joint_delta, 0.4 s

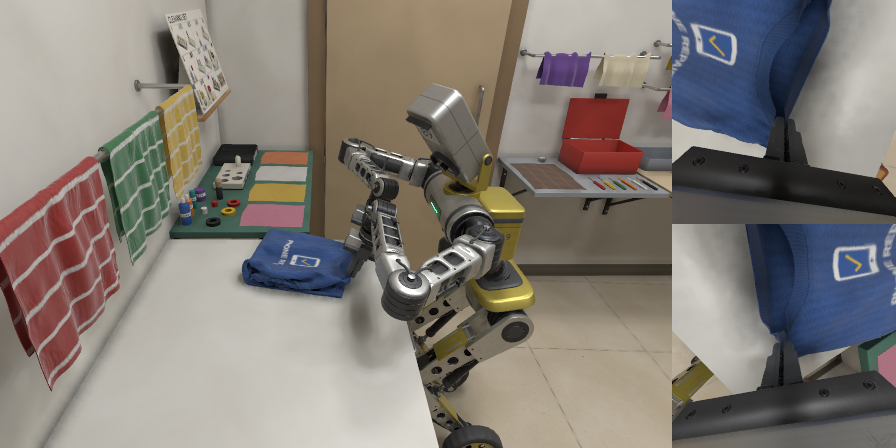R joints 102 21 -89 130 85 -97 31, 323 -45 823, 33 -7 -94, 92 -20 34, 2. L joints 90 43 -79 135 78 -94 -12, 358 109 825, 34 -8 -94, -92 20 -35, 3. Torso joints 220. Base. Camera 472 1110 1526, -6 -88 -48, -100 5 2

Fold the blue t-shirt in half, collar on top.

R502498496502500503504515 L500497498500501497502515 B500500500
